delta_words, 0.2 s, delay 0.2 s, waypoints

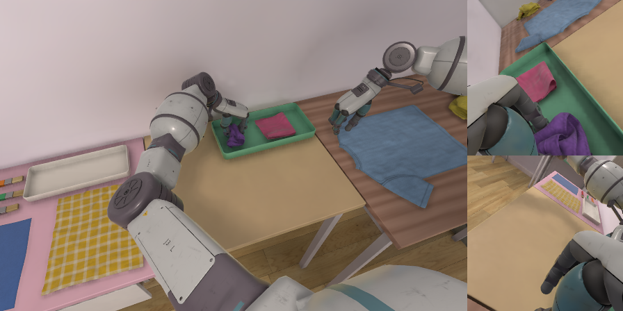R 363 613 625, 0 100 0, -95 0 -32, 11, tips 22 35 153, 23 81 155, 8 54 93. L 3 719 713, 1 100 1, -95 1 -32, 16, tips 20 -32 154, 30 -69 156, 5 -67 156. Base. Camera 751, -1 77 64, 100 1 0

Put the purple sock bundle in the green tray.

R away 1 tipleft 1 close 1t500499500i500500499m501500499 L up 4 away 1 tipaway 0 open 81t502535499i499453499m501453498 B500500500
